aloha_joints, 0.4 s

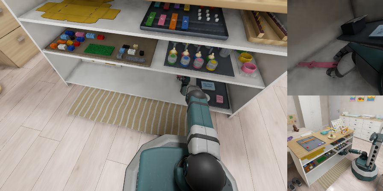R joints 9 97 44 -31 77, 859 -88 85, 78 47 -41, 50 -87 -4, 28, tips 15 16 124, 16 76 125, 6 44 74. Torso joints 12. Base. Head 5 55. Camera 12 179 953, 57 5 -82, 9 -100 0
[0.154, 1.695, 0.774, -0.539, 1.344, 0.29, 0.015, 0.016, 0.124, 0.016, 0.076, 0.125, 0.006, 0.044, 0.074, 0.012, 0.000, 0.000, 0.000, 0.089, 0.960]

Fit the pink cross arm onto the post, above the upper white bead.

[0.155, 1.708, 0.760, -0.539, 1.344, 0.30, 0.015, 0.017, 0.124, 0.016, 0.077, 0.125, 0.006, 0.044, 0.075, 0.012, 0.000, 0.000, 0.001, 0.089, 0.960]
